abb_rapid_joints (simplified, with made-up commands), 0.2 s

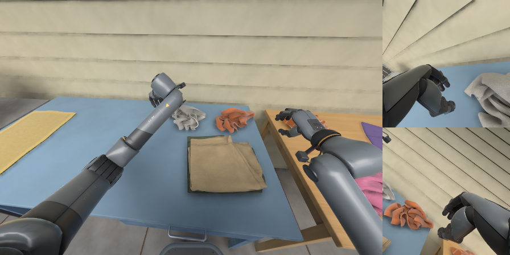R joints -22 42 16 144 24 -42 27, 504 -351 993, 67 3 -75, 74 3 67, 31, tips 17 23 124, 26 70 124, 6 70 125, -15 70 121. L joints 50 20 -30 85 1 -98 73, 710 153 943, 19 -1 -98, -77 -62 -14, 36, tips 17 -21 123, 26 -73 124, 6 -73 125, -15 -73 121. Torso joints 562. Base. Head 0 43. Camera 133 0 1323, 73 0 -68, 0 -100 0
T_ROB_R: MoveAbsJ [-22.0,42.0,15.8,143.7,23.8,-42.3,26.5], v10, fine, tool0;
T_ROB_R: g_MoveTo 30.6;
T_ROB_R: Set_thumb [16.7,23.0,123.5];
T_ROB_R: Set_index [25.6,69.9,124.4];
T_ROB_R: Set_middle [5.6,70.3,124.5];
T_ROB_R: Set_ring [-14.6,69.7,121.3];
T_ROB_L: MoveAbsJ [50.1,20.3,-30.1,84.9,1.2,-97.6,72.6], v10, fine, tool0;
T_ROB_L: g_MoveTo 35.8;
T_ROB_L: Set_thumb [16.8,-20.5,123.5];
T_ROB_L: Set_index [25.9,-72.7,124.4];
T_ROB_L: Set_middle [5.6,-72.9,124.6];
T_ROB_L: Set_ring [-14.9,-73.1,120.7];
Set_torso [562.3];
Set_base [0.0,0.0,0.0];
Set_head [0.0,43.0];

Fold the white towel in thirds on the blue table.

T_ROB_R: MoveAbsJ [-19.7,40.5,14.8,143.5,24.7,-43.7,24.2], v50, fine, tool0;
T_ROB_R: g_MoveTo 30.5;
T_ROB_R: Set_thumb [16.8,23.1,123.5];
T_ROB_R: Set_index [25.4,70.5,124.4];
T_ROB_R: Set_ring [-15.0,69.6,121.1];
T_ROB_L: MoveAbsJ [49.1,21.4,-29.2,86.2,1.1,-98.1,72.4], v60, fine, tool0;
T_ROB_L: g_MoveTo 35.6;
T_ROB_L: Set_thumb [16.9,-21.0,123.5];
T_ROB_L: Set_index [25.6,-72.3,124.3];
T_ROB_L: Set_middle [5.6,-72.4,124.5];
T_ROB_L: Set_ring [-14.7,-72.7,120.6];
Set_base [0.0,0.0,-0.3];
